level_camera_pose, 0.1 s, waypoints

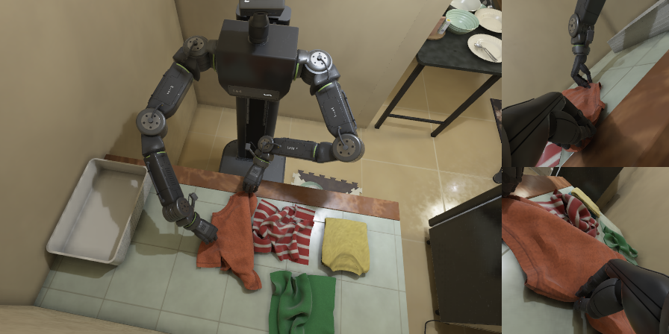R -126 1035 256, 2 100 -1, 89 -3 -45, 0, tips 13 30 105, 19 42 105, 2 42 105, -10 38 102, -24 40 92. L 1 1028 438, -22 94 -27, 39 34 86, 0, tips 12 -41 104, 18 -39 105, 3 -41 107, -11 -38 103, -24 -40 92. Base. Camera 1909, 2 89 46, 100 -2 0
R469759314502600499589497455000t500500500i500500500m500500500r500500500l500500500 L500757359478594473539534586000t500500500i500500500m500500500r500500500l500500500 B500500500

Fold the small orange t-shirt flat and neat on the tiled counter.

R468758315502600498589498455000t507543472i495474485m502489493l501501500 L500756359478594474539533586000t506470481i497517491m502513493
